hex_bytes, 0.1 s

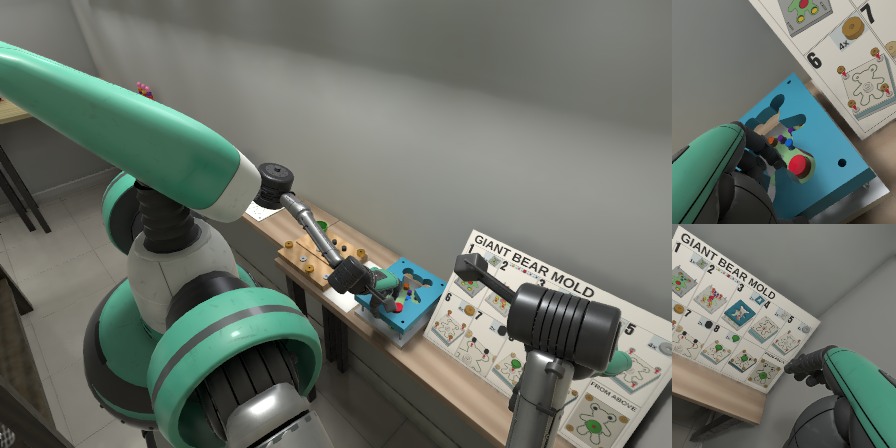R 249 441 259, 0 100 0, 83 0 55, 96, tips 15 -12 123, 21 106 124, 4 106 125, -13 107 122, -28 104 102. L 100 726 623, 5 100 8, -73 9 -68, 31, tips 15 -15 124, 14 -77 126, 7 -45 63, -10 -43 56, -22 -42 51. Base. Camera 810, -2 60 80, 100 3 0

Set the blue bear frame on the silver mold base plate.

80080080080080080000080080080080080080080080080080080080080080080080480681A800800800D60800800800800800800800800800800800800800800800800800800
